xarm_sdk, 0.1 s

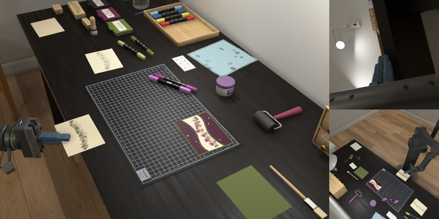R 227 394 1, 96 27 0, 0 0 -100, 0. Camera 683 -173 686, -23 72 -65, 95 30 0
arm.set_servo_cartesian([226.8, 393.8, 0.7, -89.9, -0.1, -74.3])
arm.set_gripper_position(0)

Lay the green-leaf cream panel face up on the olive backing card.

arm.set_servo_cartesian([227.0, 391.7, 16.1, -89.9, -0.1, -74.2])
